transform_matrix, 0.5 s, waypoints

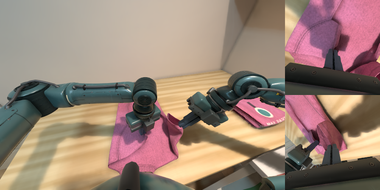R 326 -176 886, 8 53 -84, -31 -79 -53, 3. L 346 -29 830, 7 3 -100, 41 -91 0, 2. Base. Camera 115 -8 1203, 78 -7 -63, -9 -100 0
right matrix: 0.948 -0.308 0.084 0.326 -0.304 -0.792 0.530 -0.176 -0.097 -0.528 -0.844 0.886; gripper: 0.003
left matrix: 0.912 0.406 0.065 0.346 0.405 -0.914 0.029 -0.029 0.071 0.000 -0.997 0.830; gripper: 0.002
base: 0.000 0.000 0.000

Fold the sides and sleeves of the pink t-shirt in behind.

right matrix: 0.948 -0.309 0.081 0.327 -0.302 -0.782 0.546 -0.186 -0.105 -0.542 -0.834 0.881; gripper: 0.005
left matrix: 0.901 0.427 0.072 0.353 0.427 -0.904 0.023 -0.050 0.075 0.010 -0.997 0.820; gripper: 0.000
